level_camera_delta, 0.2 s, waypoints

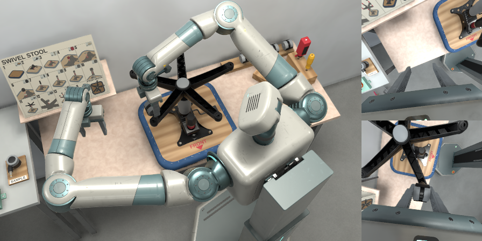R -161 1343 823, 2 100 0, 44 0 -90, 48. L -400 1377 735, 0 100 0, 100 0 7, 74. Base. Camera 1784, -3 87 49, 100 4 0

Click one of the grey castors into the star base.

R482510476500506501490 L500500501500500500500 B500500500
